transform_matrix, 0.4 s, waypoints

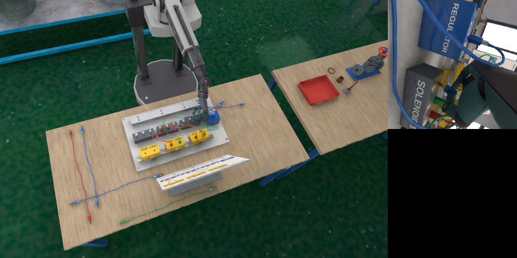R 735 -49 890, 34 -82 -47, 92 40 -4, 0, tips 19 36 104, 19 59 104, 7 32 72, -8 30 65, -17 31 58. Base. Camera 1376 -435 2276, -38 23 -90, 35 93 9
matrix: -0.219 0.916 0.336 0.735 0.416 0.399 -0.817 -0.049 -0.883 -0.040 -0.468 0.890; gripper: 0.000; thumb: 0.019 0.036 0.104; index: 0.019 0.059 0.104; middle: 0.007 0.032 0.072; ring: -0.008 0.030 0.065; little: -0.017 0.031 0.058
base: 0.000 0.000 0.000

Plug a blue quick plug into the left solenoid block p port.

matrix: -0.220 0.916 0.336 0.731 0.416 0.399 -0.817 -0.039 -0.883 -0.040 -0.468 0.887; gripper: 0.001; thumb: 0.019 0.038 0.101; index: 0.019 0.056 0.103; ring: -0.008 0.030 0.064; little: -0.016 0.031 0.059
